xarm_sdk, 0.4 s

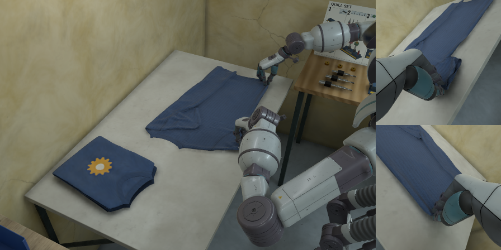R 630 -450 827, 1 0 -100, 93 37 1, 0, tips 20 46 154, 31 62 155, 5 62 154. L 569 52 840, 0 0 -100, -86 51 0, 0, tips 22 -47 154, 31 -67 155, 6 -63 155. Base. Camera 253 1228 1989, 34 -67 -66, -90 -44 -1
right.set_servo_cartesian([629.6, -450.4, 826.9, 179.5, 0.0, 111.9])
right.set_gripper_position(0)
right.move_thumb(20.4, 46.4, 154.2)
right.move_index(31.3, 61.7, 154.7)
right.move_middle(5.3, 61.6, 153.8)
left.set_servo_cartesian([569.2, 52.1, 840.1, -179.8, 0.0, -120.7])
left.set_gripper_position(0)
left.move_thumb(22.4, -47.4, 154.1)
left.move_index(30.7, -66.9, 155.3)
left.move_middle(5.9, -62.7, 154.7)
base.move(0.0, 0.0, 0.0)

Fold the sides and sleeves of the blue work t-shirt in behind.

right.set_servo_cartesian([634.1, -453.9, 840.5, 180.0, -0.1, 110.2])
right.move_thumb(23.7, 68.8, 146.5)
right.move_index(29.2, 48.1, 149.4)
right.move_middle(6.3, 56.6, 151.8)
left.set_servo_cartesian([580.8, 50.3, 875.8, -180.4, -0.2, -118.6])
left.move_thumb(23.7, -69.0, 146.2)
left.move_index(29.4, -53.4, 150.2)
left.move_middle(6.4, -56.9, 151.9)
base.move(0.1, 0.0, 0.0)
